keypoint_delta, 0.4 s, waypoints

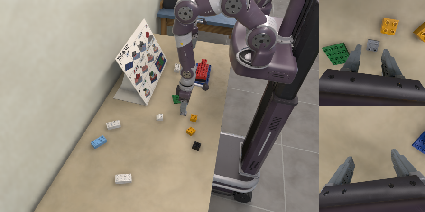R 206 875 1442, 1 100 0, 46 0 -89, 85. L 141 902 901, 1 100 0, -28 0 -96, 47. Base. Camera 954, 1 71 71, 100 -2 0

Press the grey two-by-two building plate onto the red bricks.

R500500500 L500531498498500500498500500
